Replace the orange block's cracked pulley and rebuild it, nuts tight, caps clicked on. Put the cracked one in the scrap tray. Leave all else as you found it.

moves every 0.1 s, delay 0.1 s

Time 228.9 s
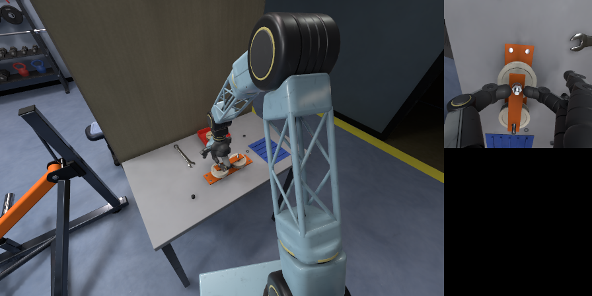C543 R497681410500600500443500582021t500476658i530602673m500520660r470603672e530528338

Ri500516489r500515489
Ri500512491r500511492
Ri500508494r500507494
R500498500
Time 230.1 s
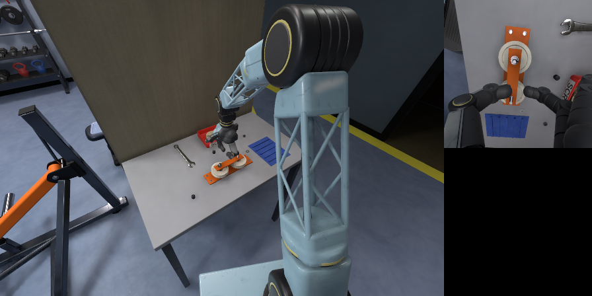C543 R507668421500600500439500579020t500477658i530623659m500520660r470625657e536525335

R542512543500496500500
R542513543501496499500
R541514543501495499500
R539516540501495500500
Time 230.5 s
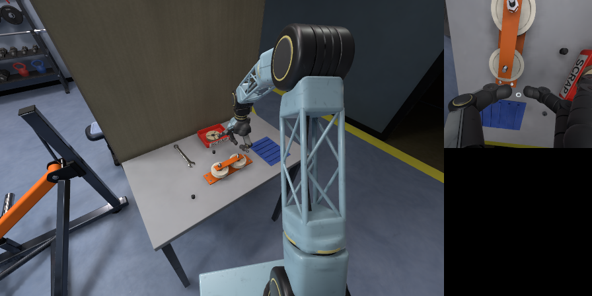C543 R524673439500600499434500575020t500477658i530622659m500520660r470625657e543534347

R534523534501496500500
R526532526501497500500
R514534515
R506529507
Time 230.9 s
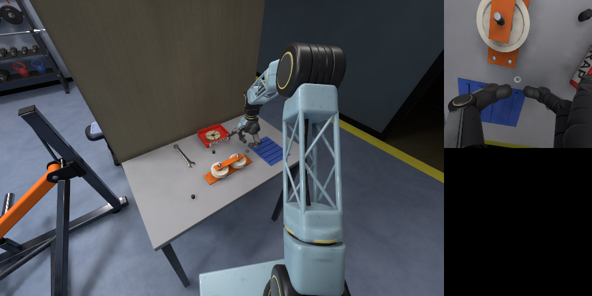C543 R537683452500600499430500571020t500477658i530622659m500520660r470625657e550545359

R502516501
hold
hold
hold
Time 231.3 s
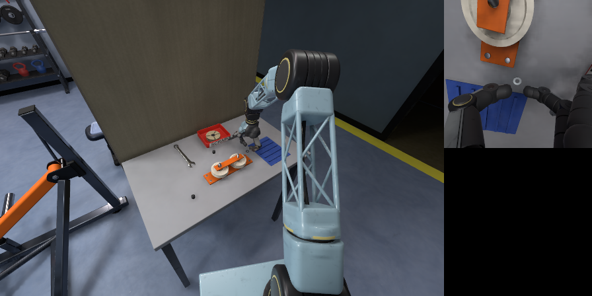C543 R538689453500600500430500571020t500477658i530622659m500520660r470625657e551549363

R500501500
hold
hold
hold
R499507499
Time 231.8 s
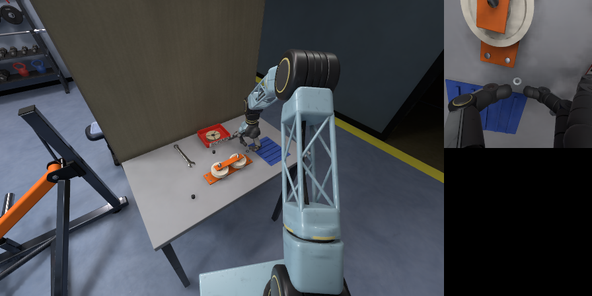C543 R538689453500600500430500571020t500477658i530622659m500520660r470625657e551549363

R499515499
R500520499
R500517500
R500510499
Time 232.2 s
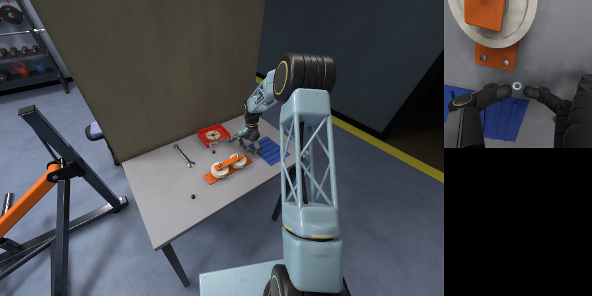C543 R538695453500600500430500571020t500477658i530622659m500520660r470625657e551551365

hold
R500500500
Rt500502500i500502498m500499500
Rt500505500m500495500
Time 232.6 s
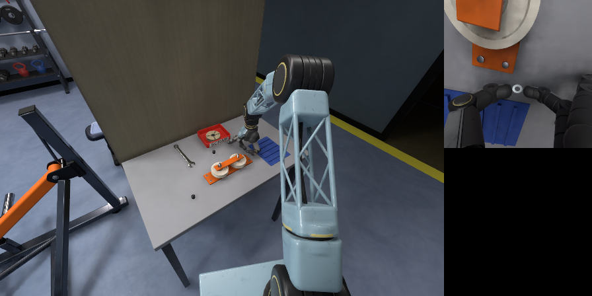C543 R537697453500600500430500571020t500477658i530622659m500520660r470625657e551553366

hold
Rt500504500m500495500
Rt500504500m500495500
Rt500499500m500499500
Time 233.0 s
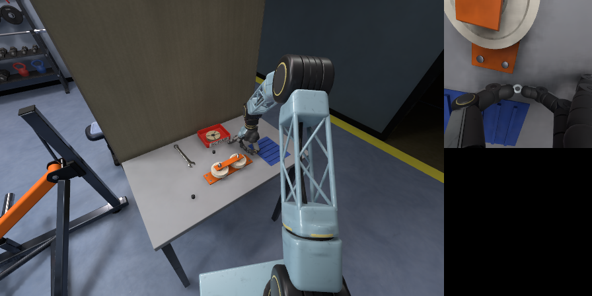C543 R537697453500600500430500571011t500481658i530621660m500516660r470625657e551553366

Rt500501499i500502498m500496498r500497503
Rt500501498i500497502m500495497r500493506
Rt500503498i500494505m500494497
Ri500494505m500495498r500492506
Ri500494505r500492506
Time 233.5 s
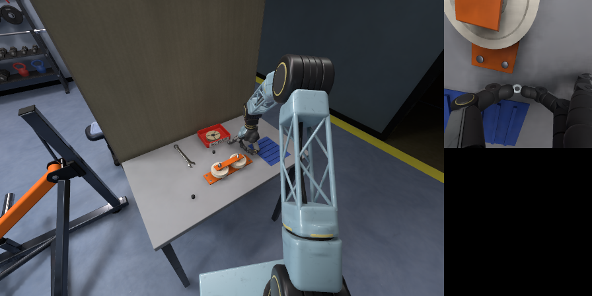C543 R537697453500600500430499571011t500480658i530619662m500515660r470620661e551552366

Ri500494504r500492506
hold
R501501499i500495504r500492505
R501497499i500492505r500492505
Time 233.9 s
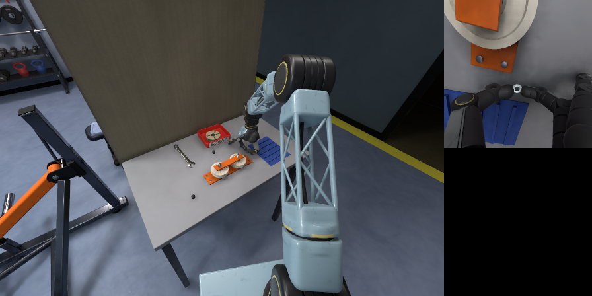C543 R537696453499600501430498571011t500480658i530616665m500515660r470615665e551552366

R501493499
R501489499i500495504r500492505
R499485498i500494504r500492505
R494476491499502499500r500492504
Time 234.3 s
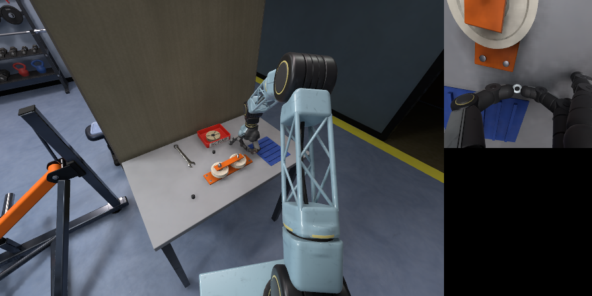C543 R537694453499600501430499571011t500480658i530609669m500515660r470608669e551551364

R488468481499504499500i500499501
R480463469500506500500i500500499
R475464460500507500500
R473465457499508500500i500502499
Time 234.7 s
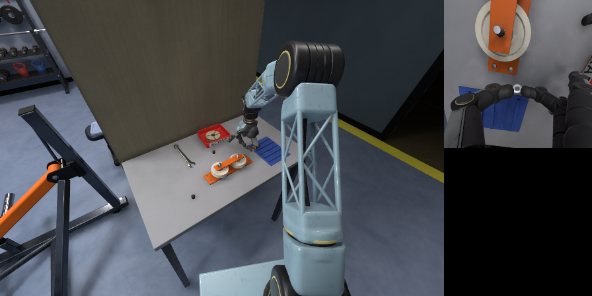C543 R533682445500600500434500575011t500480658i530606671m500515660r470600673e548541356

R473468460499508500500i500497502
R481480470499506500500
R488492481499504500500i500500499
R495500491i500501499
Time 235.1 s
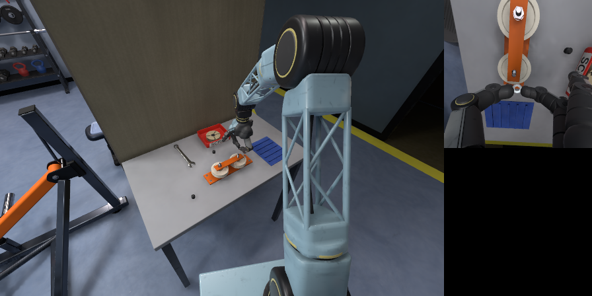C543 R523670430500600501442499581011t500480658i530604672m500515660r470600673e543529341

R497500496i500499500
R499499497i500496502
hold
hold
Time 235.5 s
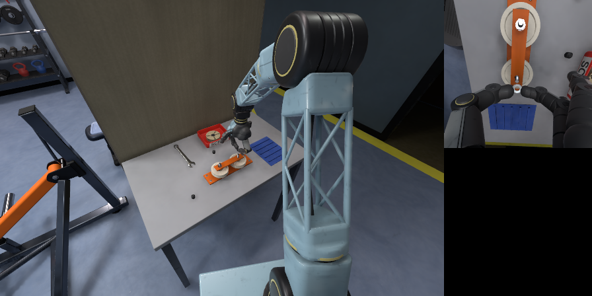C543 R521670427500600500443500582011t500480658i530603672m500515660r470600673e542528339

hold
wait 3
R500508500
R499515499
R499517499
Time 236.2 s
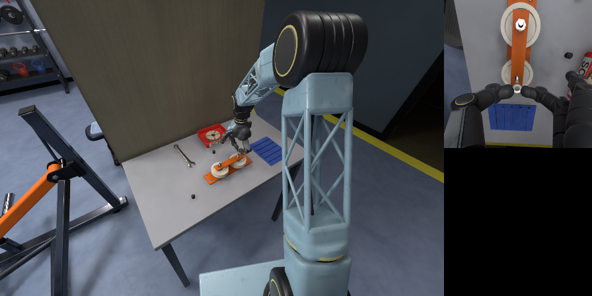C543 R521671427500600500443500582011t500480658i530601673m500515660r470600673e542528340

R500512499
R501509500
R500508500
hold
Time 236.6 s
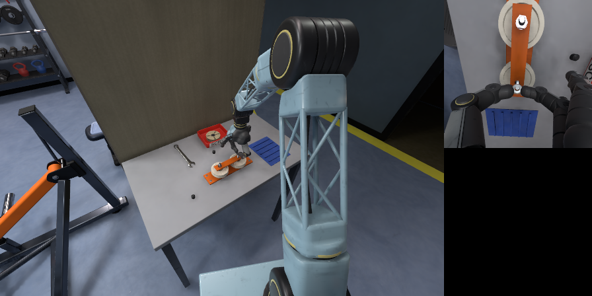C543 R521676426500600500443500582011t500480658i530601673m500515660r470600673e541530343

R500501500
hold
hold
hold
R500504500
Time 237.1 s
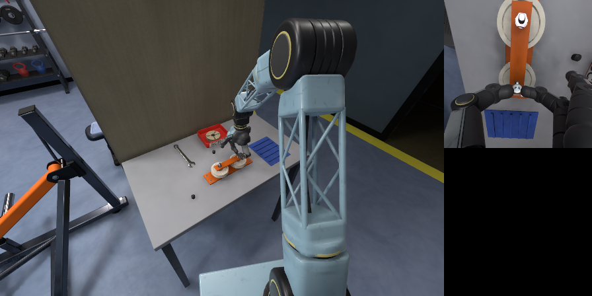C543 R521678427500600500443500582011t500480658i530601673m500515660r470600673e541531343

R500508500
R500510500
R500508500
R500505499
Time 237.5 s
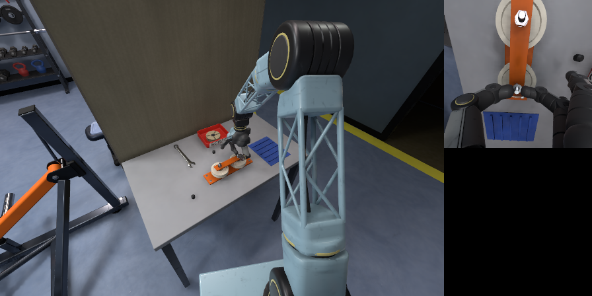C543 R521680427500600500443500582011t500480658i530601673m500515660r470600673e541532345

hold
hold
hold
Rt500502500m500497499
R500500500t500501500m500499500
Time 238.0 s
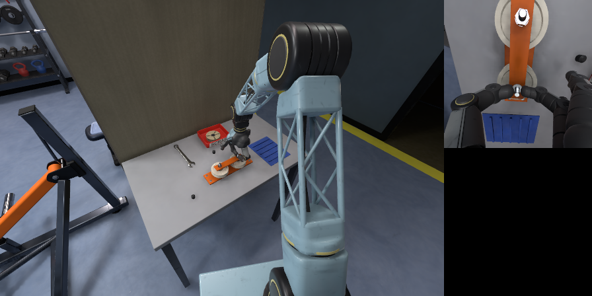C543 R521681426500600500443500582011t500480658i530601673m500515660r470600673e541532346

Rt500499500m500501500
hold
Rt500498500m500502500
Rt500497500i500510494m500505500r500510494
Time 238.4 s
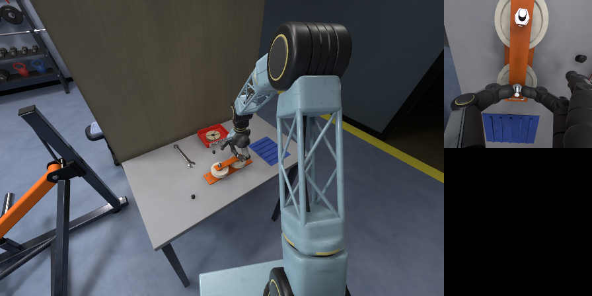C543 R521682426500600500443500582012t500480658i530601673m500515660r470600673e541533346

Rt500498500i500516490m500504500r500517490
Rt500499500i500518488r500518488
Ri500514490r500515490
Ri500509493r500509493
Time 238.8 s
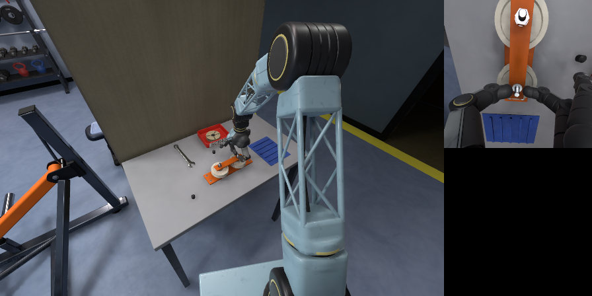C543 R521682426500600500443500582018t500478658i530615665m500519660r470614665e541533346

Rr500506495
Ri500502498
Rr500505496
Ri500501499r500505496
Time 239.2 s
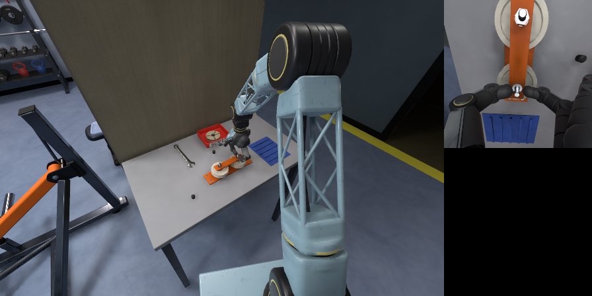C543 R521682426500600500443500582018t500478658i530624658m500519660r470620661e541533346

Ri500503497
R500495500
R500486500
R501476502t500498500m500502500
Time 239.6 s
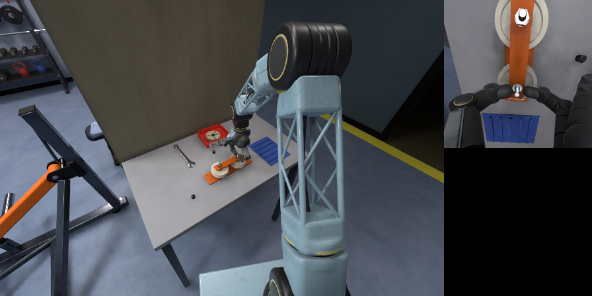C543 R521681426500600500443500582018t500478658i530622659m500519660r470624657e541532345

R501469505
R504475518
R509490537
R513505553
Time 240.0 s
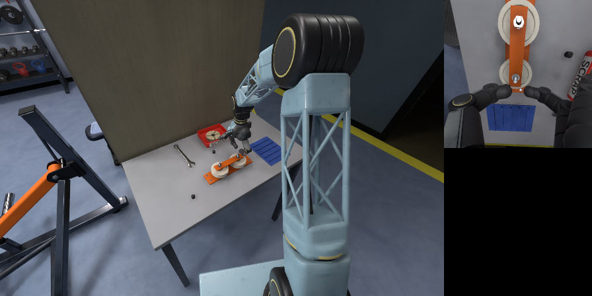C543 R522670430500600500443500582021t500476658i530622659m500521660r470625657e542529342

R514513558
R513514557
R514514557
R514515557
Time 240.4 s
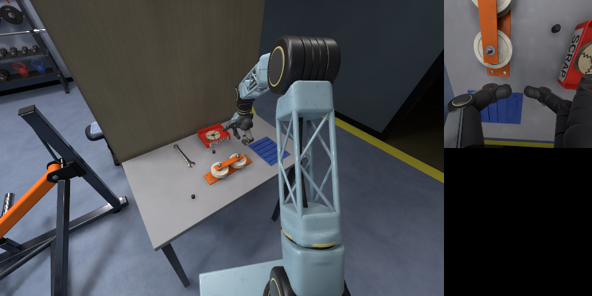C543 R527673451500600499443501582022t500476658i530622659m500521661r470625657e544542356

R513515557
R512515556
R513516555
R511519544
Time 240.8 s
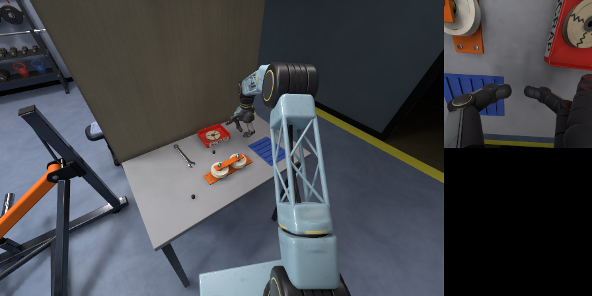C543 R532679475500600499443501582022t500476658i530622659m500521661r470625657e545561372

R506522527
R502518511
R500509503
hold
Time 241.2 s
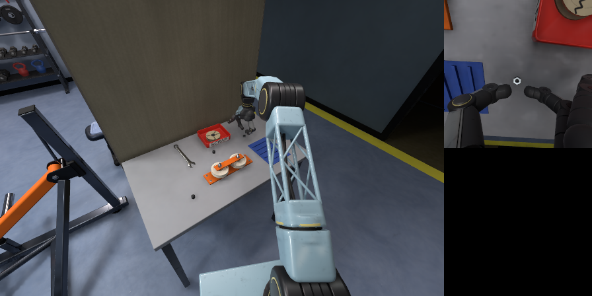C543 R535686487500600499443501582022t500476658i530622659m500521661r470625657e546576381

hold
hold
hold
hold
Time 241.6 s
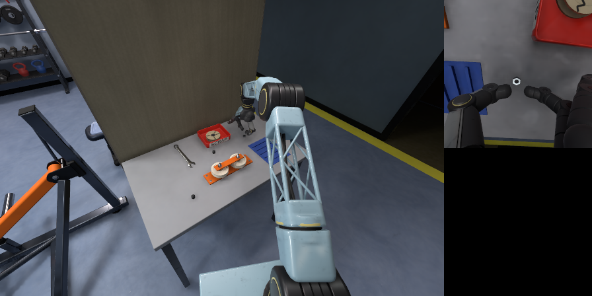C543 R535687488500600500443500582022t500476658i530622659m500521661r470625657e546576381

hold
R500508499
R501516499
R501521499
R501518500
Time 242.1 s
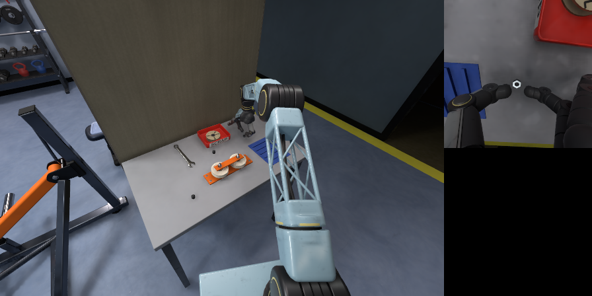C543 R535692487500600500443500582022t500476658i530622659m500521661r470625657e546577381

R500511499
hold
hold
hold
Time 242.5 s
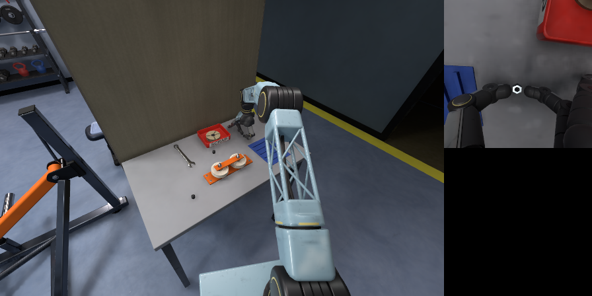C543 R535696487500600500443500582022t500476658i530622659m500521661r470625657e546580382

R500500500500499500500t500505500i500502498m500496500
Rt500506500m500494500
hold
Rt500504500i500503497m500494500
